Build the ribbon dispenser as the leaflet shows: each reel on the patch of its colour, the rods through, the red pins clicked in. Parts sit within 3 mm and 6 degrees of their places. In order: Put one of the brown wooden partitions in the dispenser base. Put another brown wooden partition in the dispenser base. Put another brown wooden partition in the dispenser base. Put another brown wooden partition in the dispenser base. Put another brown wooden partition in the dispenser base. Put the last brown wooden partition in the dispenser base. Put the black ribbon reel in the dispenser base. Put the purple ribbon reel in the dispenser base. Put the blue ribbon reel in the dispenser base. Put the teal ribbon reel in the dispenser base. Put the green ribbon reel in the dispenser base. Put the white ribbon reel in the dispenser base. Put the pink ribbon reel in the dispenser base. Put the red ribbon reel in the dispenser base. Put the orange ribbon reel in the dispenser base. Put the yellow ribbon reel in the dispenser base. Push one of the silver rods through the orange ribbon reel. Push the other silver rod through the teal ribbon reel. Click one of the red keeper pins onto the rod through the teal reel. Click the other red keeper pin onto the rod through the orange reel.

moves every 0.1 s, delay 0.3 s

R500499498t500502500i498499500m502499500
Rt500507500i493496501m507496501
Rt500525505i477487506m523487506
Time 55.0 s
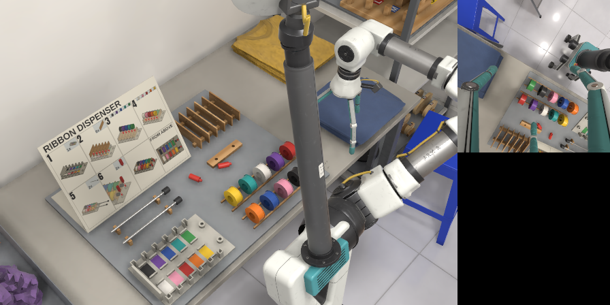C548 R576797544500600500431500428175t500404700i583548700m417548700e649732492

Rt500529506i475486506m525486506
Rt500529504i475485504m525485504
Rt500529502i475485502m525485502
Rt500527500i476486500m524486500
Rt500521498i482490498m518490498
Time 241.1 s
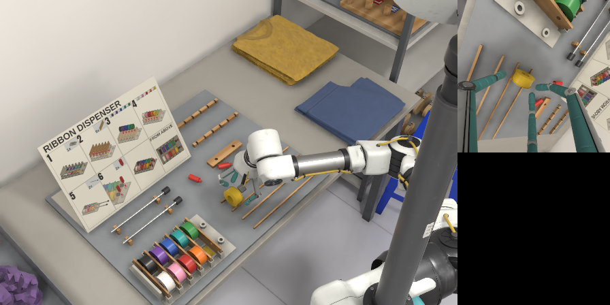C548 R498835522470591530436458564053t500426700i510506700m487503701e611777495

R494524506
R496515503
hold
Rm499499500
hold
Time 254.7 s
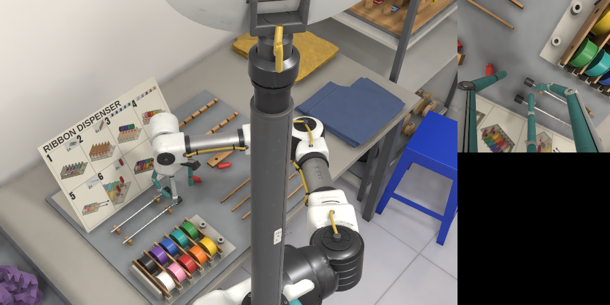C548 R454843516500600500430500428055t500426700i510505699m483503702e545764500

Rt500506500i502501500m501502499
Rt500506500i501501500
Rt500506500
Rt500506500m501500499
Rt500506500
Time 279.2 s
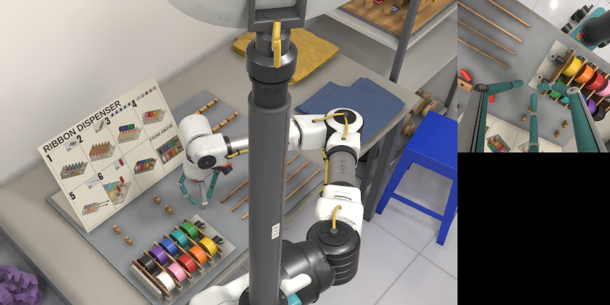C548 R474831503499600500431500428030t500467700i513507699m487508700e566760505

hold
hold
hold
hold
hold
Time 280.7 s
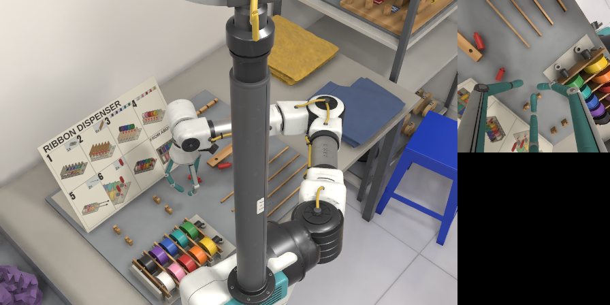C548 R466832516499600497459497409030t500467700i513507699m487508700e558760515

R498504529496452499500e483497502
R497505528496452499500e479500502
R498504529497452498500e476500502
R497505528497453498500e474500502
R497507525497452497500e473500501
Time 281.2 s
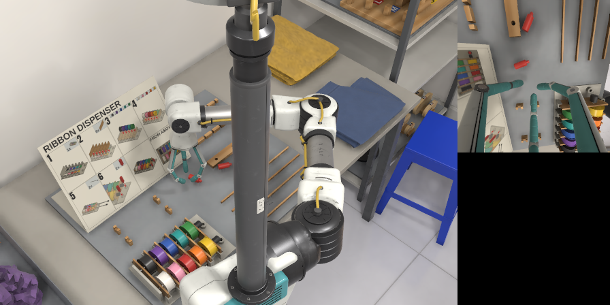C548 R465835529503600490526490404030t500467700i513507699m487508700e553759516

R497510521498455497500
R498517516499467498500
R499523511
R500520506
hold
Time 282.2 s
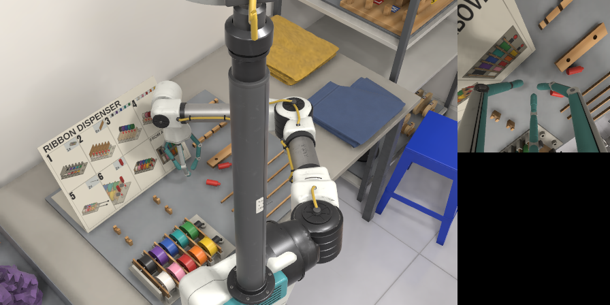C548 R465845544515599492588483456030t500467700i513507699m487508700e539762516

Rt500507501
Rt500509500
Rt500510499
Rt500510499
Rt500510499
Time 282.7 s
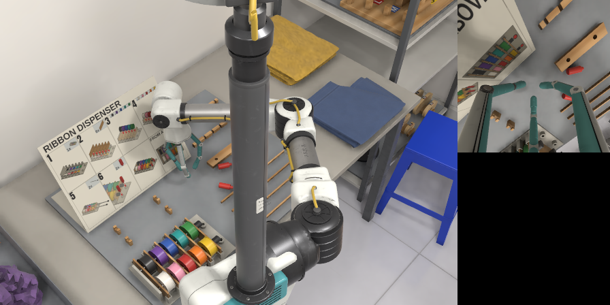C548 R465845544515599492588483456033t500474701i519511699m481510700e539762516

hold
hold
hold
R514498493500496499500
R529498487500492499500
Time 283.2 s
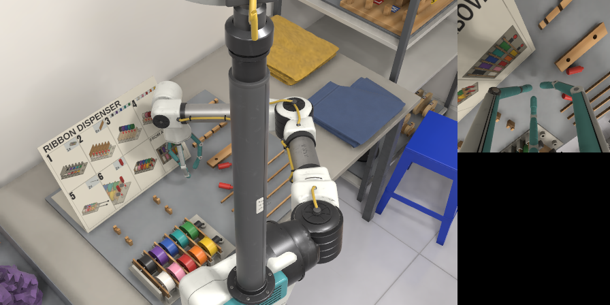C548 R465845544515599492588483456023t500491700i519511699m481511700e539762516

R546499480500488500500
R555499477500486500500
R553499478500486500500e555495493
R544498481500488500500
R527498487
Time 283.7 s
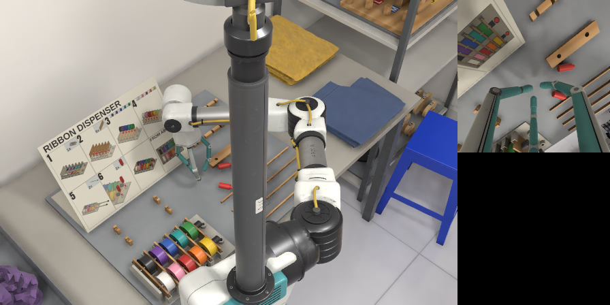C548 R475845540516599494592483465022t500491700i519511699m481511700e548762516

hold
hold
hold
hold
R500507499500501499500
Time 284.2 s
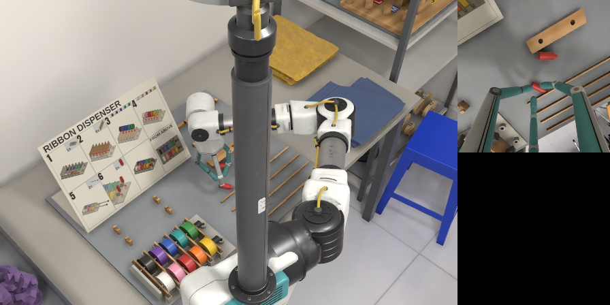C548 R489844535516599496596483477022t500491700i519511699m481511700e565760514

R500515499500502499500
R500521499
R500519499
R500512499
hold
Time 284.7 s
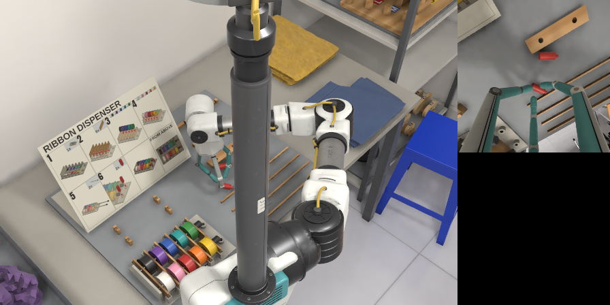C548 R489848535517598496595482475022t500491700i519511699m481511700e565761514

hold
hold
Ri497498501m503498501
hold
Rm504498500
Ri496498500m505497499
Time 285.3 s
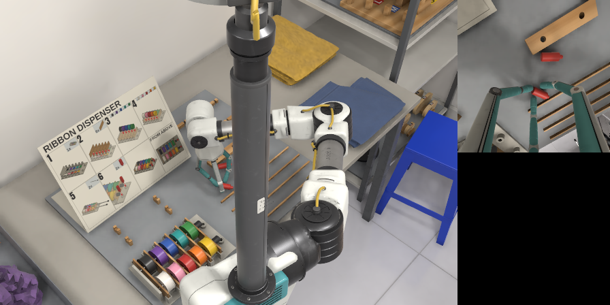C548 R489852535517598496595482475022t500491700i519511699m481511700e564764513

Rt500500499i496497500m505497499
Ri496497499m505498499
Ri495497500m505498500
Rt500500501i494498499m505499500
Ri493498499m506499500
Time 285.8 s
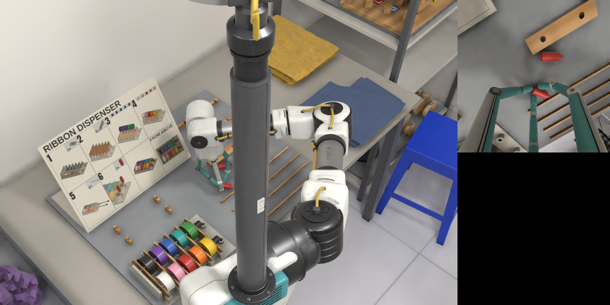C548 R489852535517598496595482475015t500491699i515508701m487507700e564764513

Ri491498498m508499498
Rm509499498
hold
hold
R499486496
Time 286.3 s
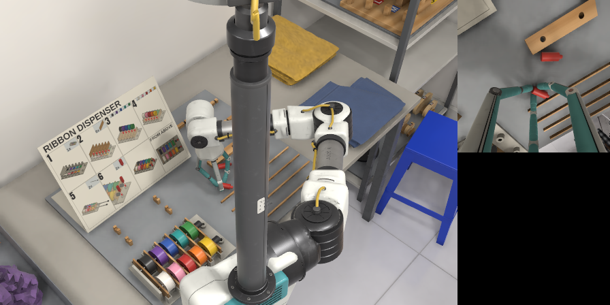C548 R489852535517598496595482475014t500491700i514507701m487507701e564764513

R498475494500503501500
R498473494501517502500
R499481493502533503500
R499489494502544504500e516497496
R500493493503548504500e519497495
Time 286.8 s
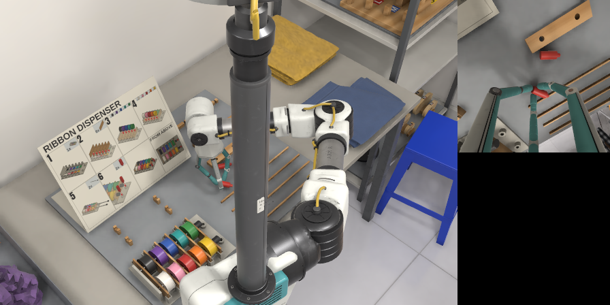C548 R489847534517598495595483473014t500491700i514507701m487507702e565763513

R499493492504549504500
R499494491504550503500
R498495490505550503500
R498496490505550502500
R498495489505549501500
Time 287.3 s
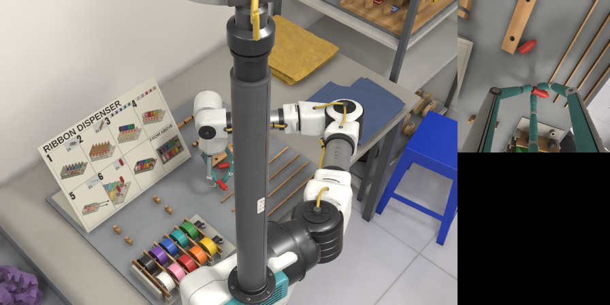C548 R488843531507599492561490421014t500491700i514507701m487507702e571761512

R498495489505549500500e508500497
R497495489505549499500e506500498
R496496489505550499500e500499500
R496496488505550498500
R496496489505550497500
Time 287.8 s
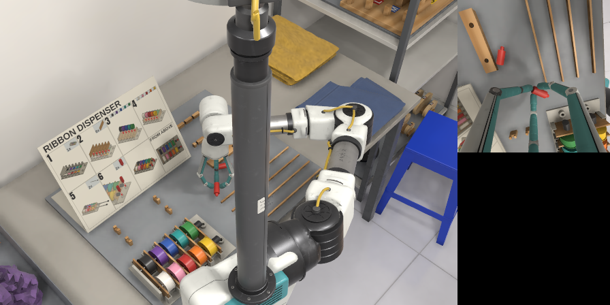C548 R487842528500600497493497400014t500491700i514507701m487507702e576762510

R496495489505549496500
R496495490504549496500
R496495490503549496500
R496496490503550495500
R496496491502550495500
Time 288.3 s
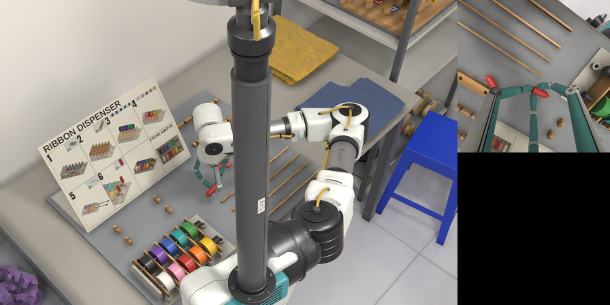C548 R486840524505600504428506430014t500491700i514507701m487507702e574762511

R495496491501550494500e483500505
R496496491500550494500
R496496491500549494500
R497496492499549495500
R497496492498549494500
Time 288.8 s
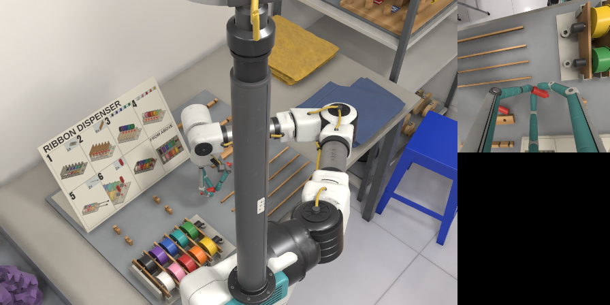C548 R485839520514599500401514496014t500491700i514507701m487507702e567764513

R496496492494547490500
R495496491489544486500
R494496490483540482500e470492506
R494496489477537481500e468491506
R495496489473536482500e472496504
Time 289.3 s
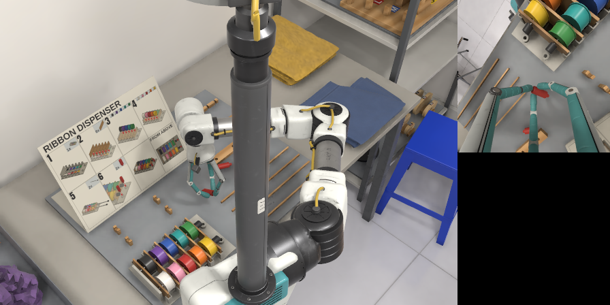C548 R484838516519597484424525560014t500491700i514507701m487507702e562765514

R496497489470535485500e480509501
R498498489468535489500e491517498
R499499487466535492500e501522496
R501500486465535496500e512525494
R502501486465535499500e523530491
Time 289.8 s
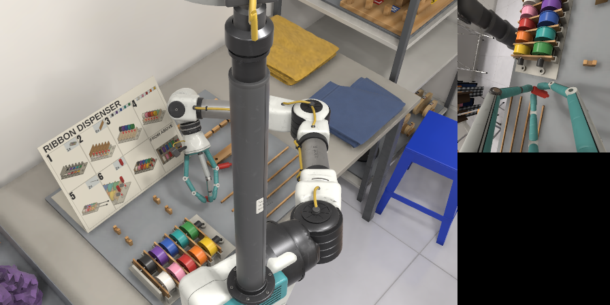C548 R482836509522577439474564572014t500491700i514507701m487507702e550764516

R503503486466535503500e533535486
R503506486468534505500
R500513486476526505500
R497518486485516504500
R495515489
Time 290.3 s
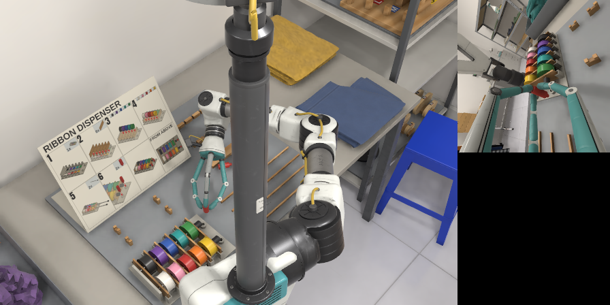C548 R480834502483535408506594535014t500491700i514507701m487507702e556774513

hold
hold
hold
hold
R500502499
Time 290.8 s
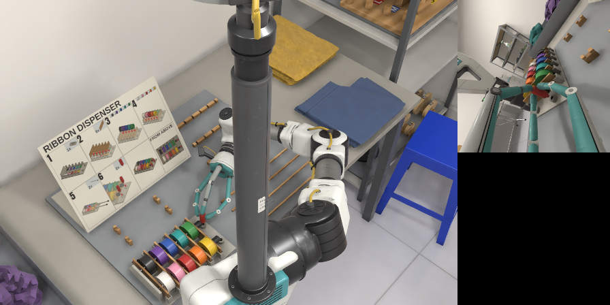C548 R478838498465517408507598516014t500491700i514507701m487507702e564784508

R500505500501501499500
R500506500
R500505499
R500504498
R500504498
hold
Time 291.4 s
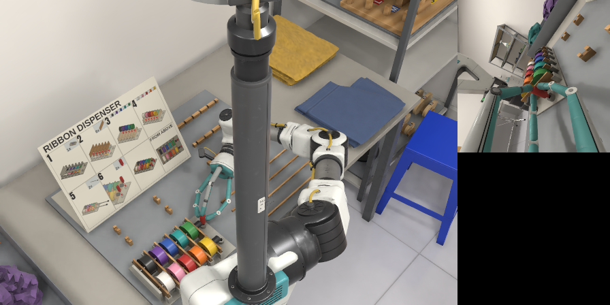C548 R478840498464518409507598517014t500491700i514507701m487507702e563784508

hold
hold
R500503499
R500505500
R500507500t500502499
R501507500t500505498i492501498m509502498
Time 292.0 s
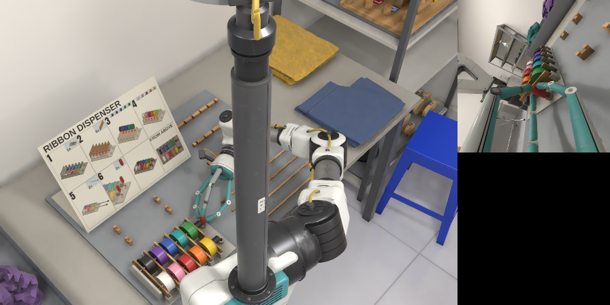C548 R478841498464518409507598517013t500490700i514506701m487506701e563785508

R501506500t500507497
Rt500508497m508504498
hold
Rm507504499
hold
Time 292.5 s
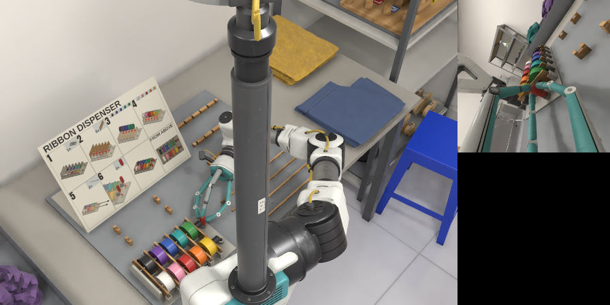C548 R478843498464518408507598516014t500488700i514504701m487503701e561786508

hold
Rt500505499i503502499m497502499
hold
R501503498m497501499
Ri505503500m495502500
Rt500508498i506503501m494503501
Ri506503501m494504501
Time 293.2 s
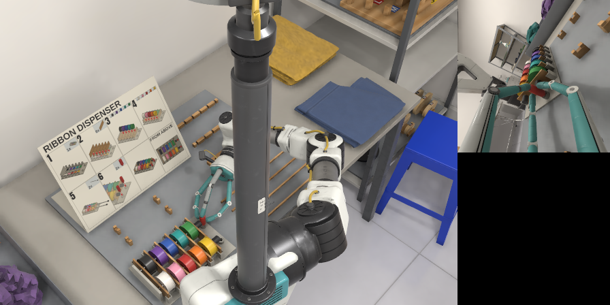C548 R478843499464518409507598516019t500485701i516506700m485505700e561786508

Rm497502501
hold
hold
R501490498t500505498i491498498m511498498
R500480498501499499500
R499473498505496498500i492498499m509497499
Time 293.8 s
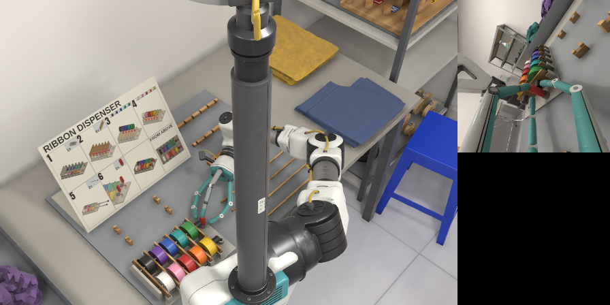C548 R478844499464518409507598517030t500485701i523510701m477509701e561786508

R497474497510491496500i495498500m506497500
R495479496520484494500i496498500e492471512
R493485495529477493500i496498500m506497499
R493489494536472494500i496498500m505497499
R493491493539470496500i496498500m505497500
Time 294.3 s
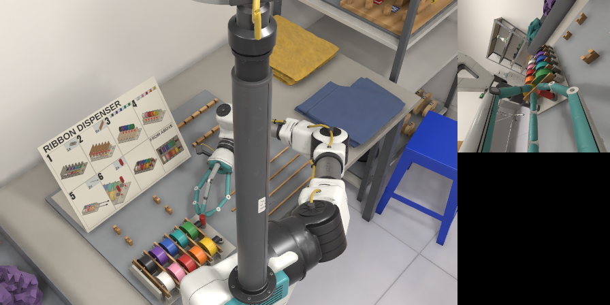C548 R478836498470525408509597524011t500490699i512507699m490505700e563782509

R494492492540470499500i496498500
R495493491540470503500i496497500m502499500
R496494490540470507500i495497500
R497495489539470511500t500504499i494497497m507496497
R499496489537471514500t500517493i478488488m523487488e516485499
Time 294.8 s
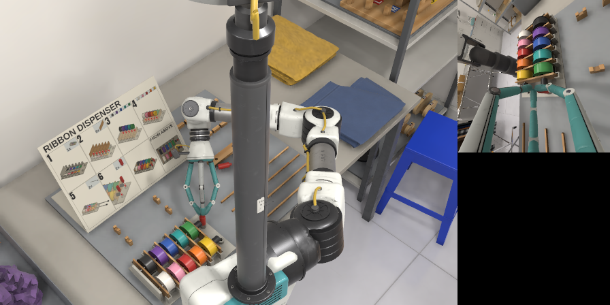C548 R478836497507571430494571571002t500490699i507504700m496502700e557768514

R500497489535471516500t500531485i462479475m540478474
R501498490530475517500t500523490i469484483m533483481
R501499491523479515500t500513495i481489490m522488488
R501499494513487510500t500495502i501501501m500501500
Rt500498502i500500501m499501500
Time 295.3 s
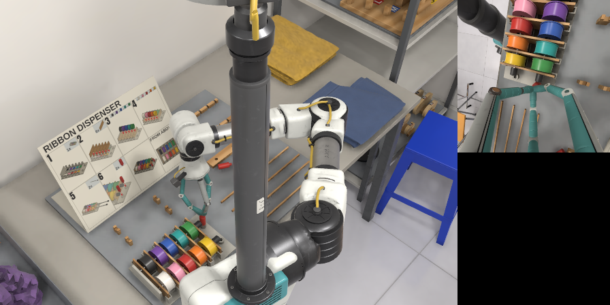C548 R478836497510598483451520585000t500495697i504501698m497501699e560761515

R499499499502498502500
hold
Rt500503500m502499500
hold
R500501498t500504500i498499500
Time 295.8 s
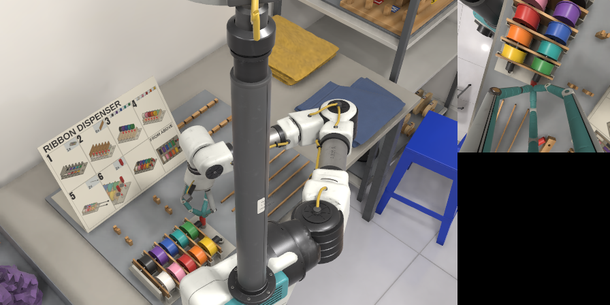C548 R477836497500600500437500578001t500492699i506502700m494502700e567761513

R500505498t500501499i498499499m503498498
R500509498t500504498i494496497m507496497
R500511498i493496497m508495497
R499510498
R500513498t500505499
R500513498t500519492i476487488m524487488
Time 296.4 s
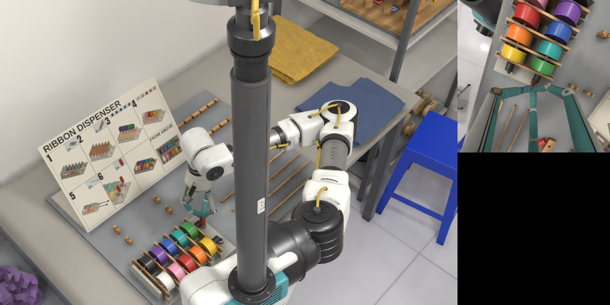C548 R477838497500600500437500578000t500493699i505502700m495502700e567762513

R501512498499500499500t500534483i459477473m542477473
Rt500541477i450472463m551472463
hold
Ri451472465
hold
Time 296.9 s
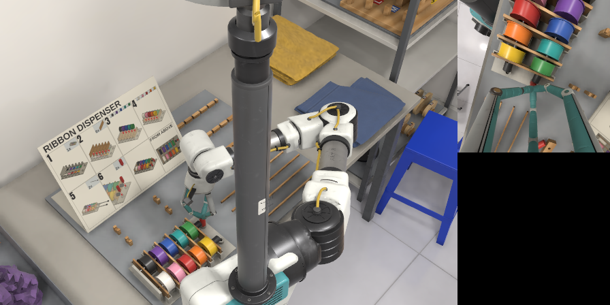C548 R477840497500600501437499578000t500495698i504501698m496501698e567764513

R500506497t500498502i500500501m501501501
R500498497t500500502i499500501
R500489497m502500501
R500483498t500504500
R500478499t500515494i481488491m520489491
R500479498t500530484i462477476m538478476
R500481499t500542475i449470461m551471461
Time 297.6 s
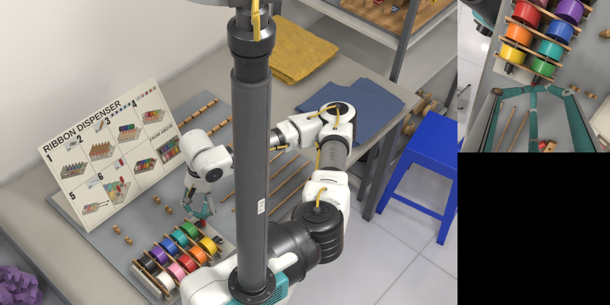C548 R477839497500600500437500578000t500494700i505503700m494503700e567763513

R500487499t500540477i450470462m551471462
hold
Rt500536480
Rt500529484i464471472m544477470
Rt500480512i533503518m483522515
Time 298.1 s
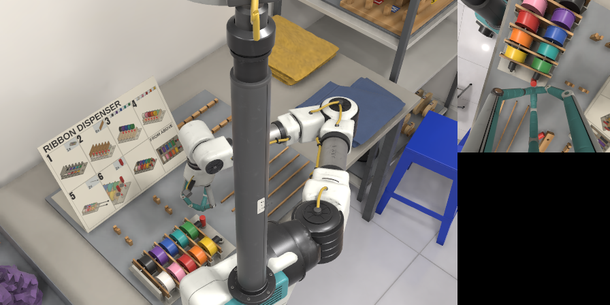C548 R477831497500600500437500578000t500500696i501506699m495502700e567760513

Rt500474516i544510527m475526521
Rt500476514i541508522m477525517 B500500497
Rm492518506 B500498486
B499495468
B498492451
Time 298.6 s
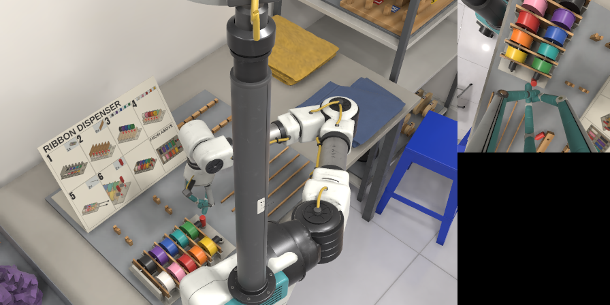C548 R477831497500600500437500578012t500507696i483501693m501486696e567759513

Rm500514503 B498490440
B499489437
B499490442
B499493453
B499496470
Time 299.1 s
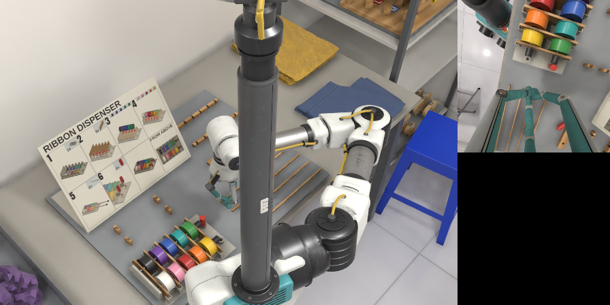C548 R498831501500600500450500587009t500505697i485502694m498488697e586759505

B499499488
hold
hold
hold
hold
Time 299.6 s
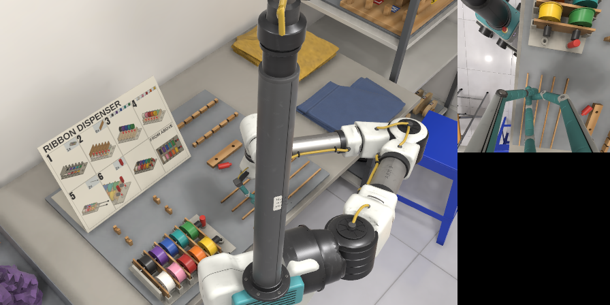C548 R514831502500600500461500592009t500505697i485502694m498488697e605759494

hold
R496500508501509500500
R490501518502518501500
R483503530503530501500
R479504538504538501500
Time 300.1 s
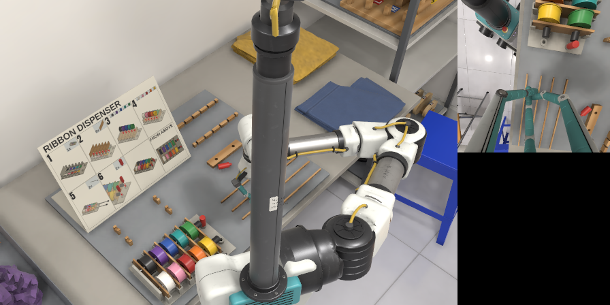C548 R514831502500600500461500592009t500505697i485502694m498488697e604759494

R477504543505542500500
R477505545505544500500
R476504545505544499500e468505513
R476505545505544498500e465504513
R476504545505544498500e461503513
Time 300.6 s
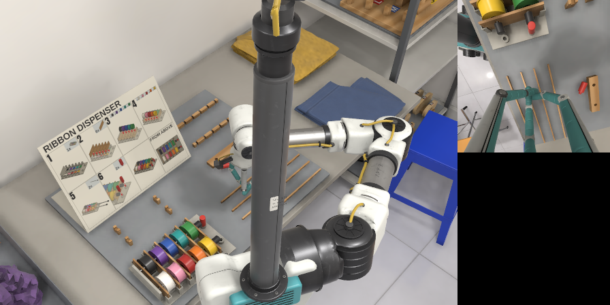C548 R506833517501600504508496600009t500505697i485502694m498488697e597762497

R475505545505545497500e457503512
R475504545505545497500
R476505545505544496500
R477507544504543496500
R479512539503541496500
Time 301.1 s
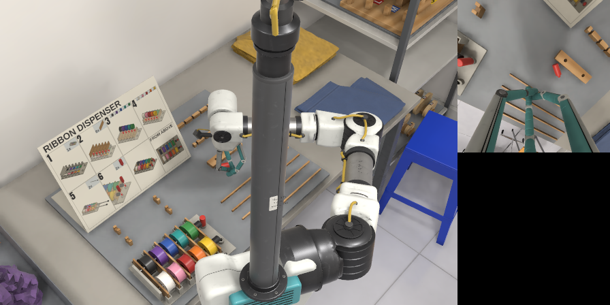C548 R497835537508599507567489574009t500505697i485502694m498488697e581763503

R485518528502529498500
R491523516502515499500e477509500
R497518507
hold
hold
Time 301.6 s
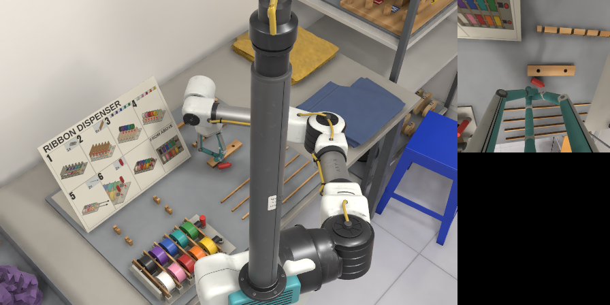C548 R489841553517599503595483527009t500505697i485502694m498488697e558766506

hold
hold
hold
Rt500486502i518499504m495517503
Ri520500504m493518502
Ri520501504m492518502
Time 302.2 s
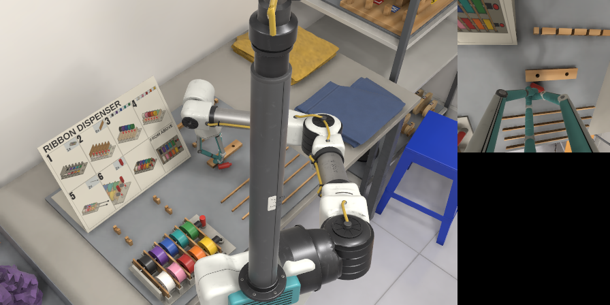C548 R488844554517599505595483525009t500505697i485502694m498488697e557767506

Ri522502506m490520504
Ri523503507m488521505
Ri522504505m491518503
Ri515507502
hold
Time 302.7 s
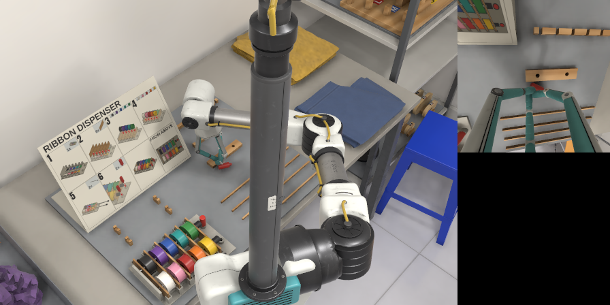C548 R488844554517599505595483525002t500493699i500505696m488501698e557767506

hold
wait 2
R500504495
R501510492500499500500
R502515492
R502515494
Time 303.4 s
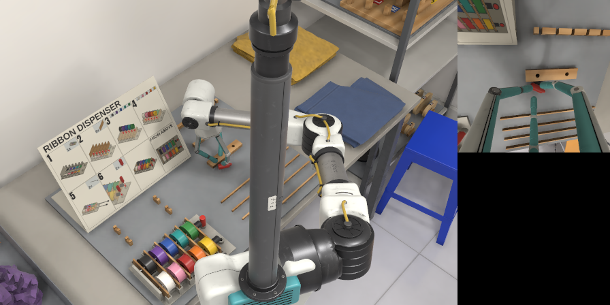C548 R488844554517599505595483525023t500491699i519511699m481511699e557767506

R502512494
R502509493
R502506494
R501504496
R501504497i496500500
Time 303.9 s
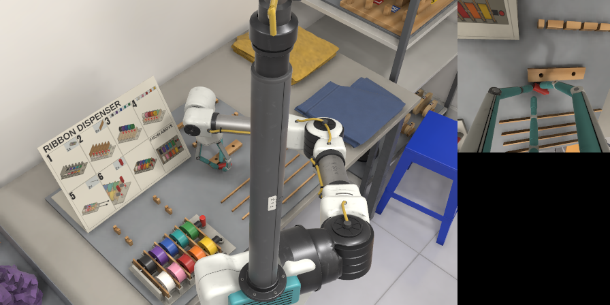C548 R489850552517599505595483526023t500491699i519511699m481511699e558770505

R500503497
Ri496500500
hold
Rt500500501
hold
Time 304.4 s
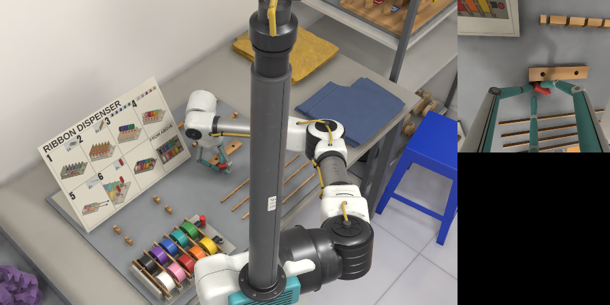C548 R490852551517598505595483526023t500491699i520511699m481511699e559772505

Ri497498501m503498501
hold
Rt500499500
Rt500498500i496497500m504498500
Ri496497500m504497500
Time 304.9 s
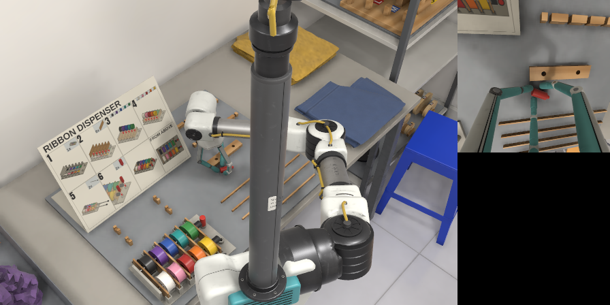C548 R490852551516599505595483526021t500492700i517511700m482511700e559772505

Ri496497500m504497500
Ri495497499m505497499
Ri494497499m506497499
Ri493498498m507498498
Rt500501501i491498498m508498498
Rt500502500m509499497
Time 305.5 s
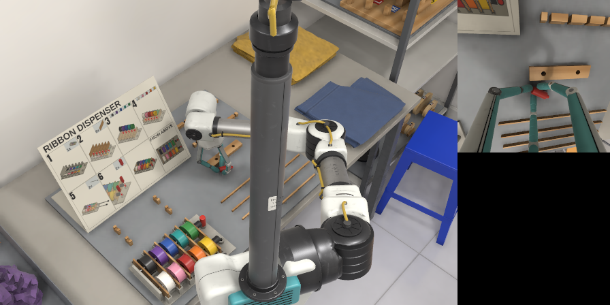C548 R490852551517599505595483526014t500490700i513507701m486507701e559772505

Rt500502500i491499497
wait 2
R500487499
R500473499
R500457498t500500499e503479504
R500452493500498501500
